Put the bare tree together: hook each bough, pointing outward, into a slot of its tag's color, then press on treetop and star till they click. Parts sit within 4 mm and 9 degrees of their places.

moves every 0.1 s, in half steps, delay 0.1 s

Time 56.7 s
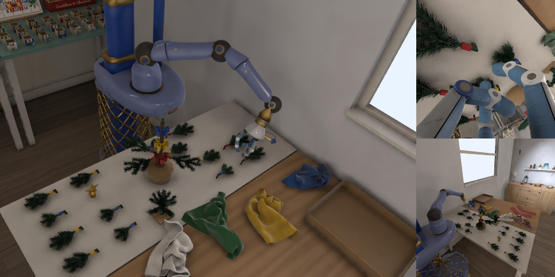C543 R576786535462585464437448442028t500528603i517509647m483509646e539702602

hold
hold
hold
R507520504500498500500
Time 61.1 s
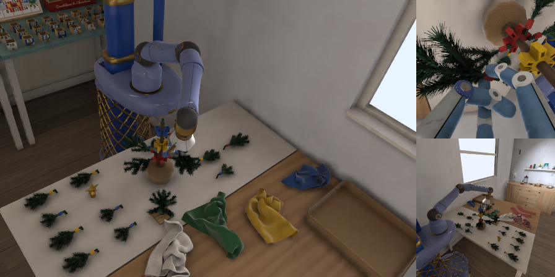C543 R500752491494594532464468588016t500528602i510502647m491503647e501683551

R449532496504518511500
R473536519
R487532528
R495518522
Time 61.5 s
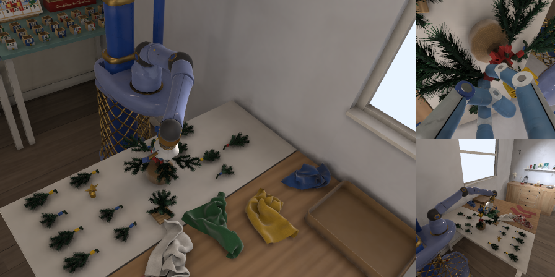C543 R488758489492593537481462591016t500528602i510502647m491503647e497688546

R498506509
hold
hold
hold
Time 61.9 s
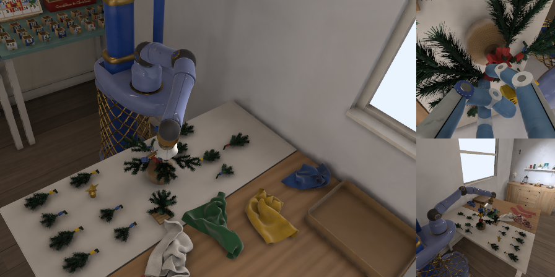C543 R488761491492593536481463591016t500528602i510502647m491503647e499687548

hold
R505486481
R510472467498498499500
R521470476498486496500
R534474500495472493500
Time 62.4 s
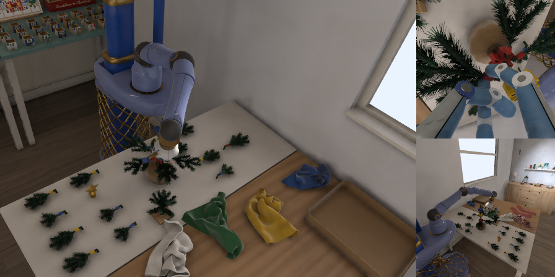C543 R489757487492593536479463591016t500528602i510502647m491503647e496689546

R553484537492450491500e550456558
R563496568490434487500e568434594
R566506595489424488500e563420618
R562514610488418492500
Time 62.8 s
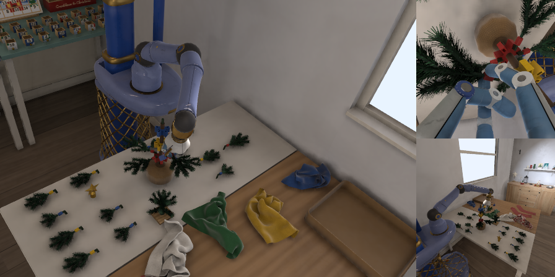C543 R500755496487596526443471577016t500528602i510502647m491503647e508676563

R557520619488414495500
R551524619489416501500
R550530621488416505500
R550536621488416511500
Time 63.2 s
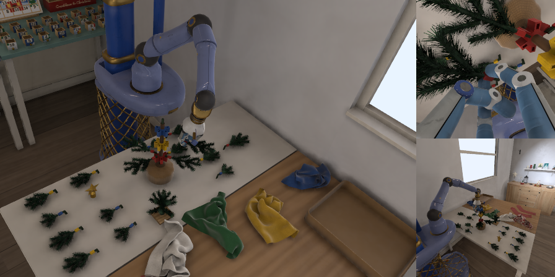C543 R512760520479598506408478531016t500528602i510502647m491503647e512661590

R549542622491416516500
R547548618492420522500
R547556615492422528500
R545562608493426530500
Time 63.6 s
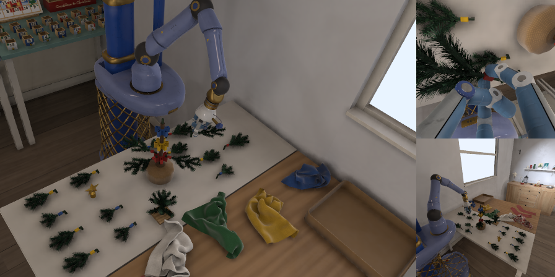C543 R523770544470594483409466475016t500528602i510502647m491503647e515660613

R534568586497438529500
R521574559499456523500
R501580524500476513500
R489580501500490506500
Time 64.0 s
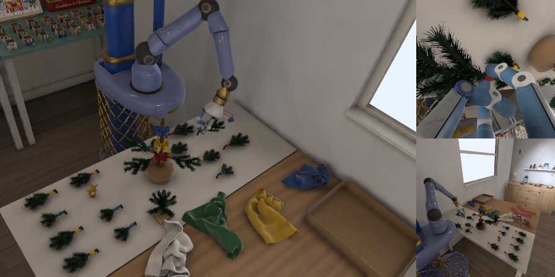C543 R529785560462586467434450444016t500528602i510502647m491503647e524671626

R486566491
R494546492
R497522497500500497500
hold
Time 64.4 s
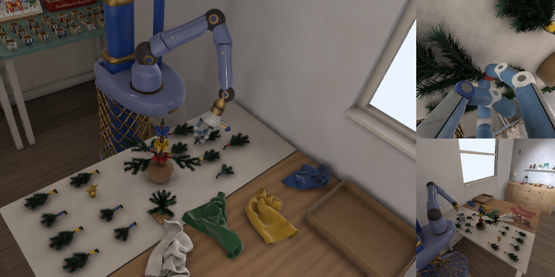C543 R527797559461586466436449443016t500528602i510502647m491503647e529678624

hold
hold
hold
hold
Rt500500501i509505500m491505500
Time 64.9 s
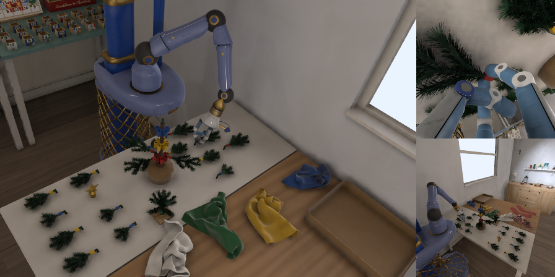C543 R527798559462586466436449443016t500528602i510502647m491503647e529678624

hold
Ri509505499m491505499
Ri506504500m492505500
Rt500500498i501502500m498503500
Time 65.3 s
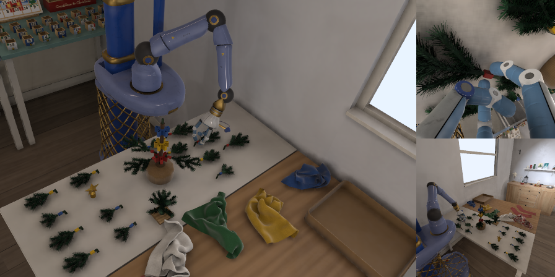C543 R527798559462586466436449443027t500528603i517507647m484507646e529678624

Ri498501501m501501501
hold
Ri498501500m502500500
Rt500500501
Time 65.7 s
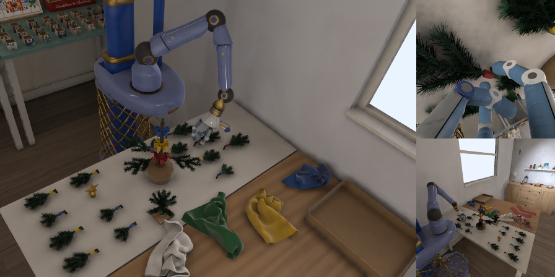C543 R527798559462586466436449443029t500528601i517509647m483510647e529678624

Rm501500500
Rt500500502
Rt500500501
hold
R502506501497498503500
R502510504495498503500
R502506504
